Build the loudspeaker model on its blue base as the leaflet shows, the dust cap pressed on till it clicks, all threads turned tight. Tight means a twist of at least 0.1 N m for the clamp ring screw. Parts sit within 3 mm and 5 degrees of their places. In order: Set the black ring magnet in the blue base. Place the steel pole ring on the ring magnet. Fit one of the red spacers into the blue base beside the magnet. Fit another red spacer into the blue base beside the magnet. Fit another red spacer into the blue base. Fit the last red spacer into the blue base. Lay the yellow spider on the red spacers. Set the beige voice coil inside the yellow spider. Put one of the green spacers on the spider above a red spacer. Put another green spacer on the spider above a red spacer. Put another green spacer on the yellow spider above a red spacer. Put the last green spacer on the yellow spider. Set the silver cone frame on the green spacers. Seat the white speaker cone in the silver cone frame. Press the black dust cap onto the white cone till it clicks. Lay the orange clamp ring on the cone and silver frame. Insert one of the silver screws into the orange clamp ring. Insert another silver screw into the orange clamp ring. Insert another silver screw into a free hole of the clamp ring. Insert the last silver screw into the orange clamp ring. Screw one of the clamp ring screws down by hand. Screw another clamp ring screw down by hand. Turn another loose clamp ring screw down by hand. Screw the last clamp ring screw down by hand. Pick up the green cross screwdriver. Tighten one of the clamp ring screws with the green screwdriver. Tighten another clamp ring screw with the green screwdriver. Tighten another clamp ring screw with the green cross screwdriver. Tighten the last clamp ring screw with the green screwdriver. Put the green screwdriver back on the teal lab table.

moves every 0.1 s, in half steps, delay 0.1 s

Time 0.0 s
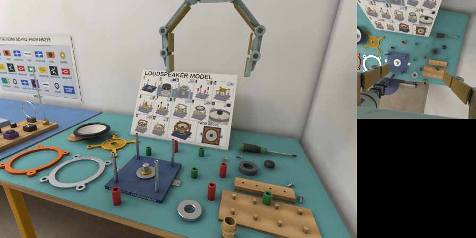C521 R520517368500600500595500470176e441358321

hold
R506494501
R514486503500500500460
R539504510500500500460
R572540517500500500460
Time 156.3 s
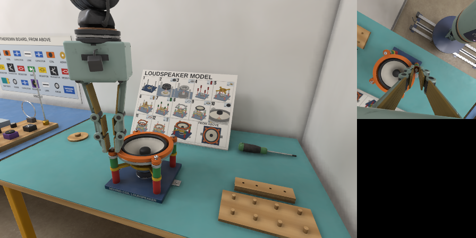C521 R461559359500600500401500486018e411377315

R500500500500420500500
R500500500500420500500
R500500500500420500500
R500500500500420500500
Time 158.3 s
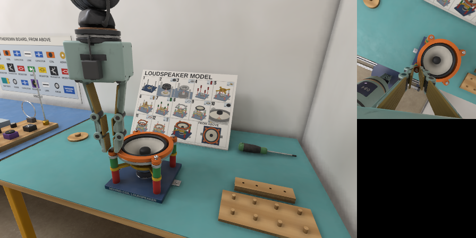C521 R461559358500600500599500512018e411377315

R500500500500420500500
R500500500500420500500
R500500500500420500500
R500504500500418500500
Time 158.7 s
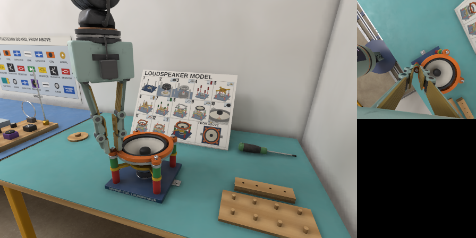C521 R461559358500600500574500567018e411377315

R500506500500418500500
R500504500500420498500
R500504500500420500500
R498504500500420500500
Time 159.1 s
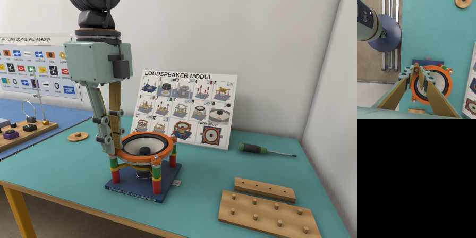C521 R461559358500600500523500597018e411377315

R500502500500420500500
R498502500500420500500
R500504500500422500489
R500504500500448500500
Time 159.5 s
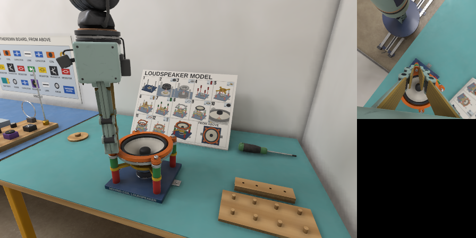C521 R461559358500600500471500596018e411377315

hold
hold
R500502500
hold
R500502500500504500500
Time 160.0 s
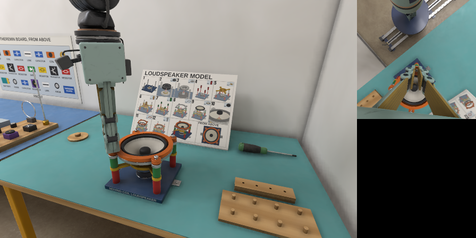C521 R461560358500600500456500590010e411377315

R500502500500532500500
R500502500500564500500
R500502500500580500500
R500502500500584500500
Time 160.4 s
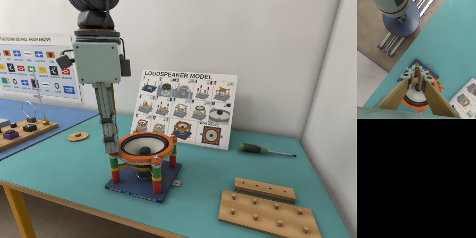C521 R461560359501600500485500599010e411377315

R500502500500582502500
R500502500500582502500
R500502500500584500500
R500502500500584500500
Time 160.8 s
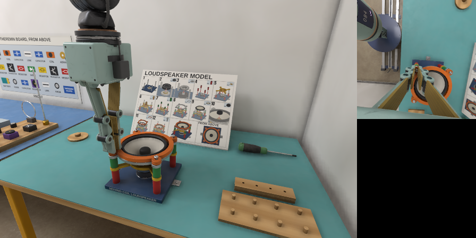C521 R461560359501600500551499586010e411377315

R500502500500582502500
R500502500500582502500
R500502500498582500500
R500502498500582500500
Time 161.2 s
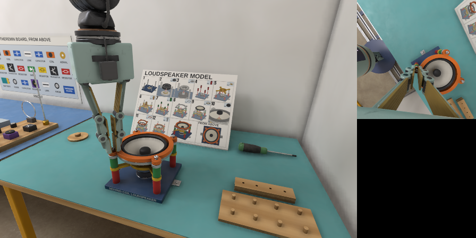C521 R461560359501600500588499548010e411377315

R500502498500580502500
R500502498500580502500
R500502500500582500500
R498502498500582500500
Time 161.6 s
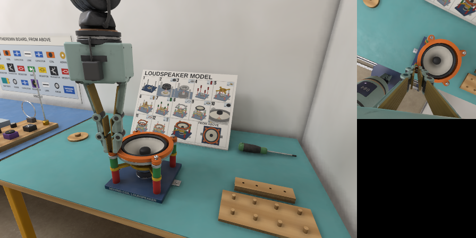C521 R461560359500600500598500482010e411377315

R498502498500582500500
R500502500500582502500
R498502500500582502500
R498502500500580502500
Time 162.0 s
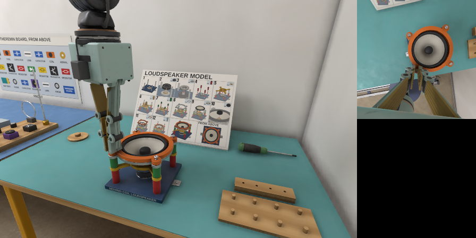C521 R461560359500600500575500434010e411377315

R498502498500580500500
R498502500500582502500
R498502500500580502500
R498502500500580502500
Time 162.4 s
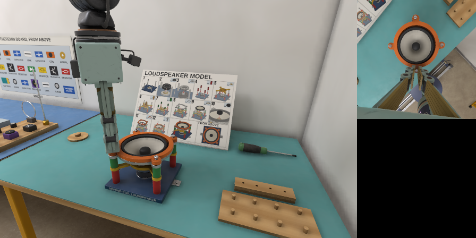C521 R461560359500600500517500401010e411377315

R498502500500582500500
R498502500500582502500
R498502500500582502500
R498502500500582500500
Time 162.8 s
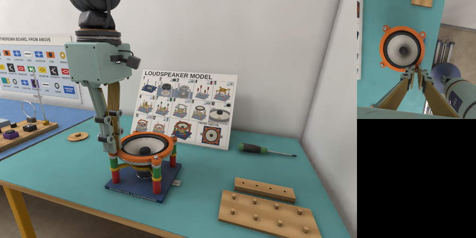C521 R461560359500600500464500407010e411377315

R498502500500582500500
R498502500500580502500
R500502500502580502500
R500502500500582500500
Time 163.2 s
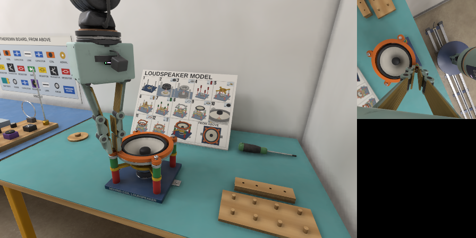C521 R461560358500600500417500444010e411377315

R500502500500580500500
R500502500500582502500
R500502500500582502500
R500502500500582500500
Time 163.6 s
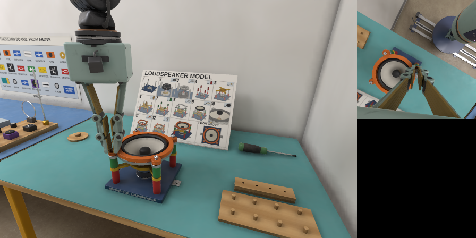C521 R461560359500600500400500502010e411377315

R500502500500582500500
R500502500500574500500
R500502500500544502500
hold
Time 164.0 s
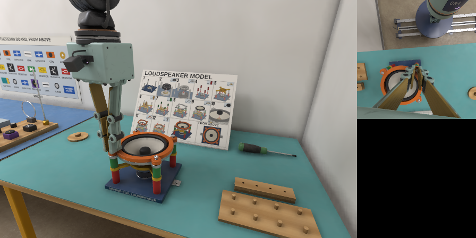C521 R461560359501600500416500554010e411377315

hold
R500502500500498500510
R500502500500498500508
hold
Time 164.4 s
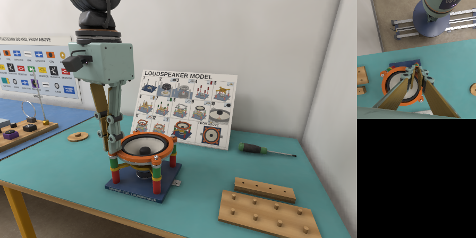C521 R461560359500600500417500556010e411377315

R500502500500500500500
R500502500
R500500500500478500500
R500500500500444500500
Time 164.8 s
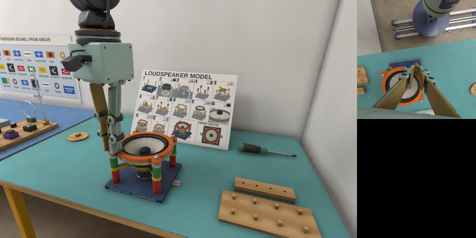C521 R461560359500600500417500555018e411377315

R500498500500424500500
R500498500500418500500
R500500500500418500500
R500500500500418500500
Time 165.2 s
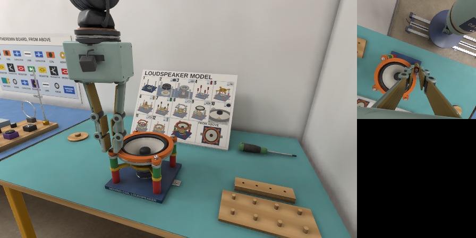C521 R461559358500600500400500495018e411377315

R500500500500420500500
R500500500500420500500
R500500500500420500500
R500500500500418500500
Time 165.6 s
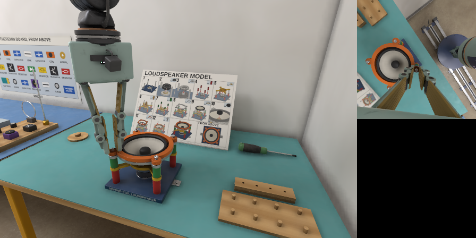C521 R461559358500600500416500445018e411377315

R500500500500418500500
R500500500500420500500
R500500500500420500500
R500500500500420500500
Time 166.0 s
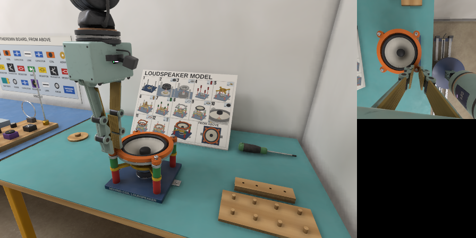C521 R461559358500600500463500407018e411377315

R502500500498420500500
R500500500498420500500
R500500500500418500500
R500500500500420500500
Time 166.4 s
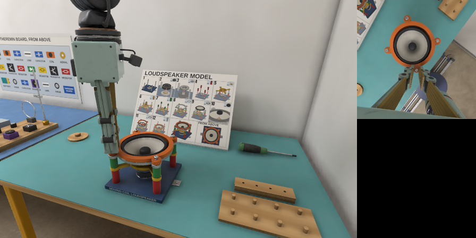C521 R461559359500600500523500403018e411377315

R500500500500420500500
R500500500500420500500
R500500500500420500500
R500500500500418500500
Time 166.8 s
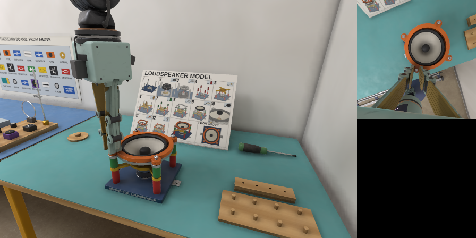C521 R461559358500600500574500433018e411377315

R500500500500420500500
R500500500500420500500
R500500500500420500500
R500500500500420500500
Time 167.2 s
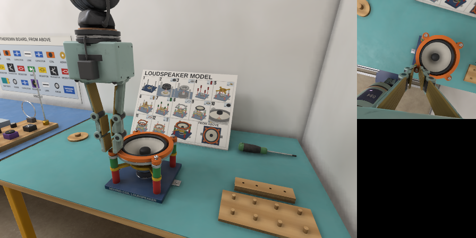C521 R461559359500600500599500488018e411377315

R500500500500420500500
R500500500500420500500
R500500500500420500500
R500500500500418500500
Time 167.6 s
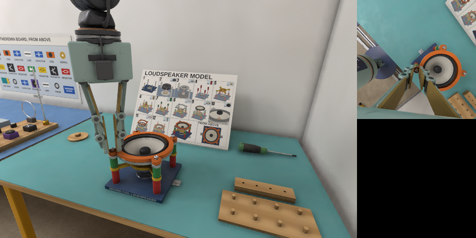C521 R461559358500600500585500553018e411377315

R500502500500418500500
R500504500500420500500
R500504500500420500500
R500502500500420500500
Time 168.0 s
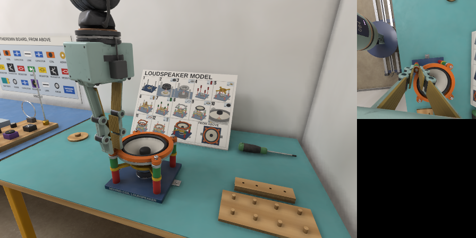C521 R461559359500600500546500589018e411377315

R500502500500420500500
R498502500500418500500
R498502500500418500500
R500502500500422500489
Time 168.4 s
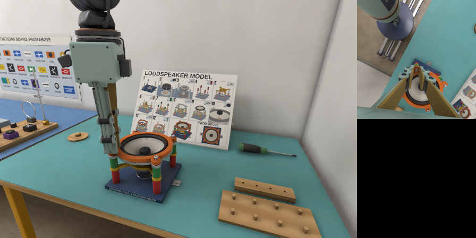C521 R461559359500600500486500599018e411377315

R500502500500448500500
R500502500500478500500
R500502500
R500502500500504500500
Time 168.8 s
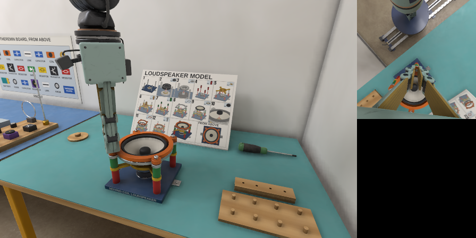C521 R461560359500600500456500590010e411377315

R500502500500530500500
R500502500500560500500
R500502500500578500500
R500502500500582500500
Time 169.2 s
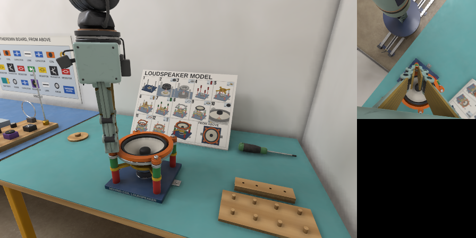C521 R461560359500600500483500599010e411377315

R500502500500582500500
R500502500500584500500
R500502500500584500500
R500502500500582500500
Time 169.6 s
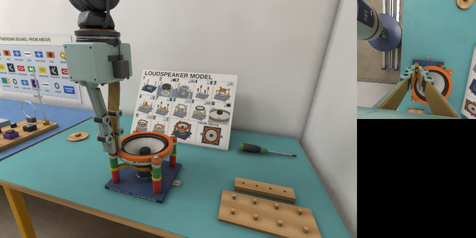C521 R461560359501600500543500590010e411377315

R500502500502582500500
R500502500502582500500
R500502500500582500500
R500502500498582500500
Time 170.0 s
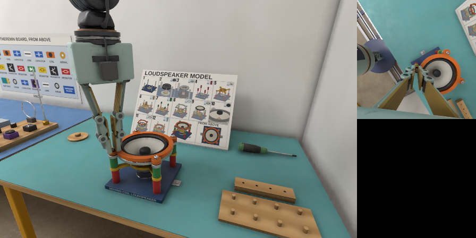C521 R461560359501600500590499543010e411377315

R500502500500582502500
R500502500502582502500
R500502500502582502500
R500502500500582500500
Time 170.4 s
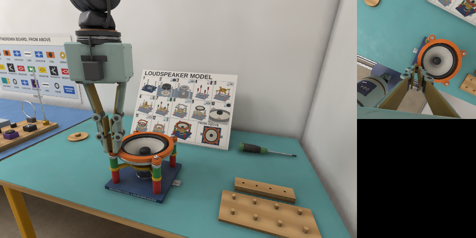C521 R461560359500600500600500491010e411377315

R500502500500582500500
R500502500500582500500
R500502500500582500500
R500502500500582500500
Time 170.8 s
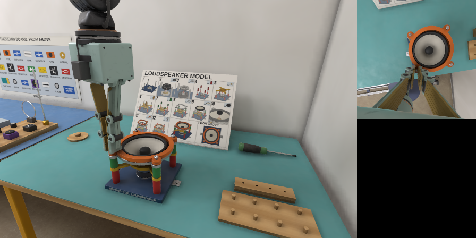C521 R461560359500600500576500435010e411377315

R500502500500582500500
R500502500500582502500
R500502500500582502500
R500502500500582500500
